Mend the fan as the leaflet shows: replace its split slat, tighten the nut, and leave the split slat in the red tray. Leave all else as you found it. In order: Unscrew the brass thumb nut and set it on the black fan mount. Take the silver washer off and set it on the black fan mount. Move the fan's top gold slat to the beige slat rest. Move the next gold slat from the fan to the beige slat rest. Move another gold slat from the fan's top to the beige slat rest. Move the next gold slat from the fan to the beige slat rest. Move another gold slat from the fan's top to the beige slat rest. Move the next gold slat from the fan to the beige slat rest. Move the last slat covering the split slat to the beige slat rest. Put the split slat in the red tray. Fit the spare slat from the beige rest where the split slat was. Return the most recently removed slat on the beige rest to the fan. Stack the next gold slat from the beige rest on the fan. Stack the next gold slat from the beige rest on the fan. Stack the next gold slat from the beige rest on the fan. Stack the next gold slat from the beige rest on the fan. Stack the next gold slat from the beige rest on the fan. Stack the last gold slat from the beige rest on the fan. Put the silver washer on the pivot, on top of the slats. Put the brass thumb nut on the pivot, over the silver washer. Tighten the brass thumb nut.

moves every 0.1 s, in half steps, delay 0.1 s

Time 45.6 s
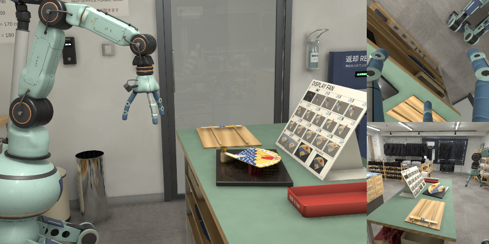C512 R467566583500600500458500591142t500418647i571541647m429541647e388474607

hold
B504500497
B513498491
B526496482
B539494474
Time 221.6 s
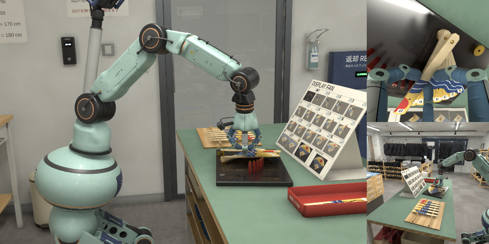C512 R550595563502598517512483598023t500479632i516510632m484510632e479499591

R499506498
R500508500
R501510502
R501510502
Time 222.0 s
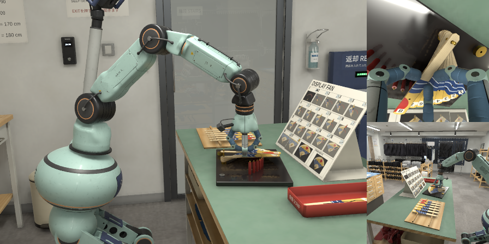C512 R550596562502598517512483598023t500479632i516510632m484510632e479499590

R500510500
R500510500
R500510500
R500510500
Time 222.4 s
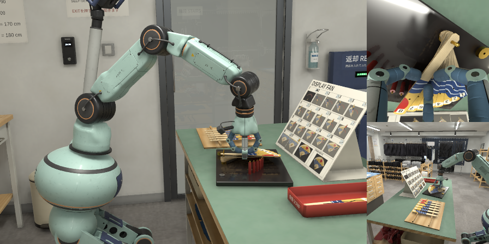C512 R550599563502598517512483598023t500479632i516510632m484510632e480500590

R500506500
R500502500
hold
hold
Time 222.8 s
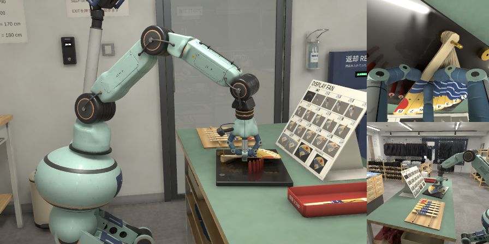C512 R550600563502598517512483598023t500479632i516510632m484510632e480500590

hold
hold
Rt500499500i501500500m499499499
Rt500497500i504501500m496501500
Rt500496501i505502501m494502501
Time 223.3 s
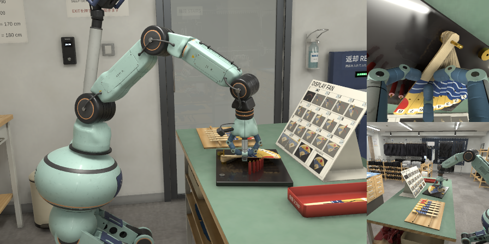C512 R550600563502598517512483598023t500479632i516510632m484510632e480500590

Ri505502501
hold
hold
Rm499501500
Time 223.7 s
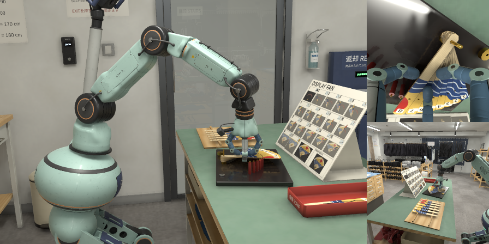C512 R550600563502598517512483598033t500475633i521512632m479512633e480500590

R500498500m499501500
R500488500m499501500
R500472506
R498450524500498500500
R497442552500496500500
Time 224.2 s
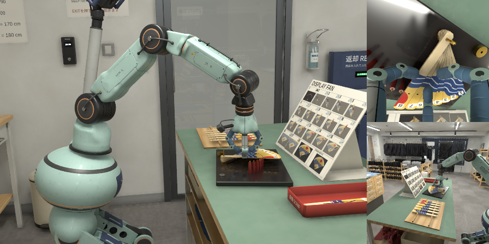C512 R550594565502598517512483598034t500475633i522512633m478513633e478497592

R494454587500492500500
R494472610501490502500
R492488623501490502500
R492496630502488499500
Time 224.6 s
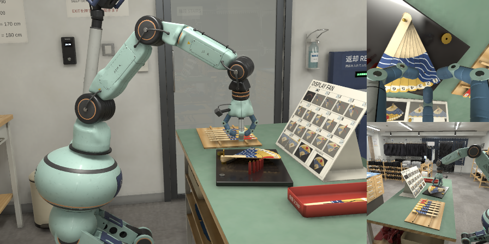C512 R549587583501599517506483598034t500475633i522512633m478513633e474491600

R491498632502488499500
R493500632501488502500
R494500629501488502500
R492506628502488499500
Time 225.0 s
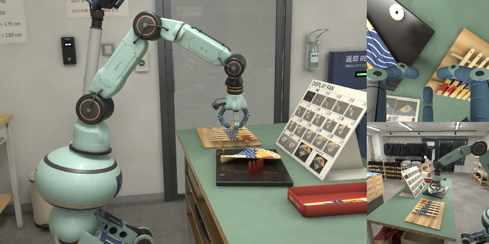C512 R547587616499599517496483599034t500475633i522512633m478513633e470486614

R492516617502490499500
R493534596503492501500
R497554565502494499500
R500560536
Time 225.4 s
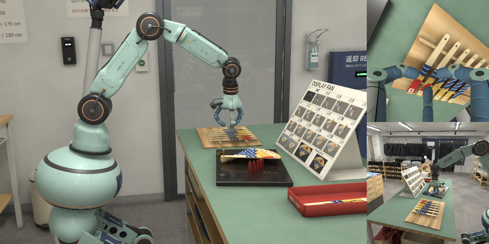C512 R546592636498599517490483598034t500475633i522512633m478513633e470487620

R500554517
R501538504
R500520500
hold
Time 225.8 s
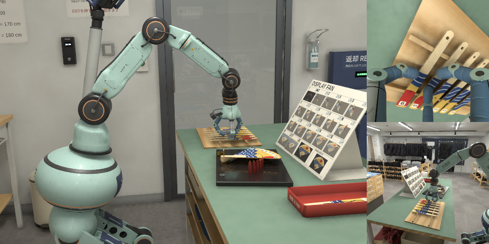C512 R546602639498598517490483598034t500475633i522512633m478513633e475491622

hold
hold
R498506501500498500500
R499512503
R499516503
